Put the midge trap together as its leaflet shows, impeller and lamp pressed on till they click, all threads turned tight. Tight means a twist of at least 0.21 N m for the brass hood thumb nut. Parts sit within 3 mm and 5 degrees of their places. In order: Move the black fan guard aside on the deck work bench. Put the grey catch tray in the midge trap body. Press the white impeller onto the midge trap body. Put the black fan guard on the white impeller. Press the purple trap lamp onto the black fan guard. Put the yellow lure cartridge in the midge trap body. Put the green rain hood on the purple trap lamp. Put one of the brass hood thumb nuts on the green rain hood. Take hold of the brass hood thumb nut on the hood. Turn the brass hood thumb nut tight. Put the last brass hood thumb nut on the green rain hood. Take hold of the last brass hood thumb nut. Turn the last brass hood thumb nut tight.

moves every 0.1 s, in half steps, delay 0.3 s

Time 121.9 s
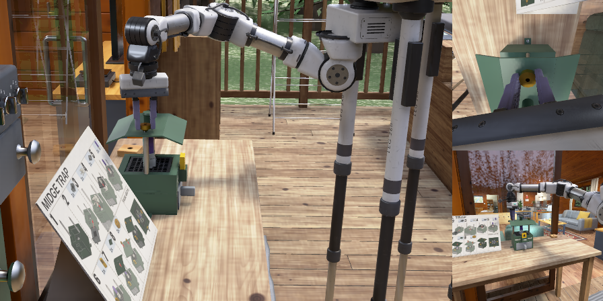C519 R453619620500600501408501460029e496565699

R501500502501380502500
R500500500500380500500
R498500501500382500500
R500500500500382500500
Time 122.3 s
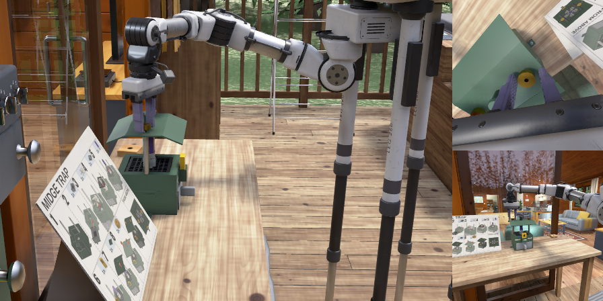C519 R453619620499600501474501403037e495569700

R500500500500380500500
R500500500500380500500
R500502500500382500500
R500500500500382500500
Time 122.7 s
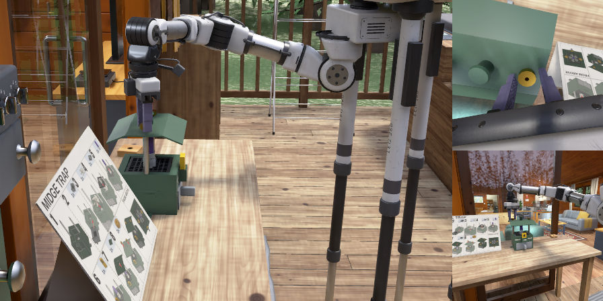C519 R453619620499600500559500419037e494572700

R500500500500380500500
R500500500500380500500
R500500500500382500500
R500500500500382500500
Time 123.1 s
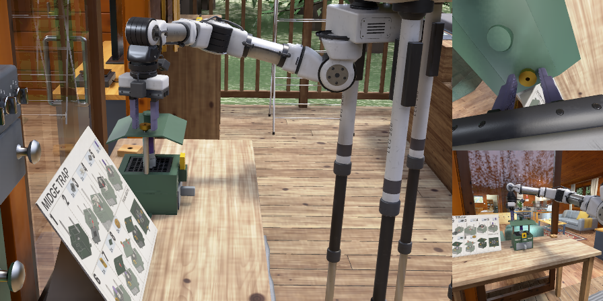C519 R453619620500600500600500508037e493575700

R500500500500380500500
R500500500500380500500
R500500500500382500500
R502500499500382500500
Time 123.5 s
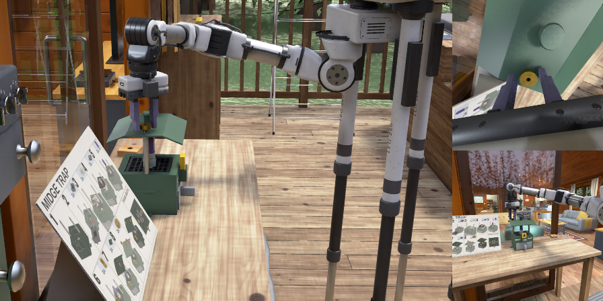C519 R453619620501600499565500576037e492578700

R502500499500390500463e502490499
R500502500500432500500
R500500500500486500500
R500500500500548500500
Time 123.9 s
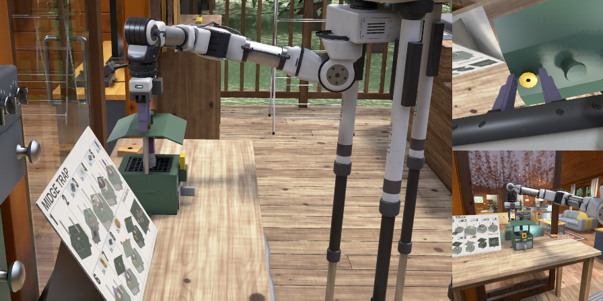C519 R453619620501600500482500598037e492578699

R499500498500596500500
R499500498500616500500
R499500498500620500500
R499500498500620500500
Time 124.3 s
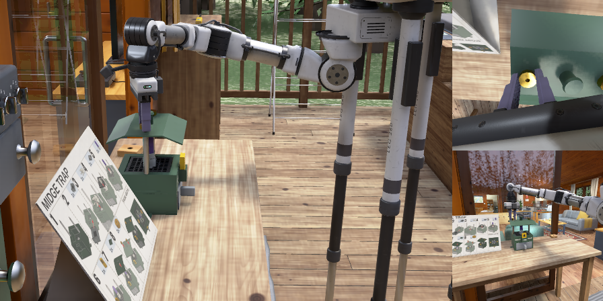C519 R453619620501600500488500599025e493577700

R499500498500620500500
R499500496500620500500
R499500496500620500500
R499500496500620500500
